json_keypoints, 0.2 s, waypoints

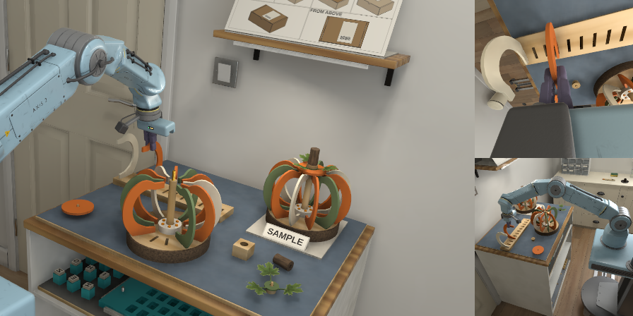R 761 114 157, 17 0 -99, 0 -100 0, 5. Base. Camera -264 -664 610, 85 41 -34, 47 -87 12
{"arm": {"points": [740.3, 113.9, 275.5, 760.6, 126.2, 157.2, 760.5, 101.6, 157.2]}, "base": [0.0, 0.0, 0.000]}

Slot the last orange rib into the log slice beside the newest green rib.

{"arm": {"points": [738.9, 113.5, 290.5, 759.2, 123.7, 172.2, 759.1, 103.7, 172.2]}, "base": [0.0, -0.1, 0.000]}
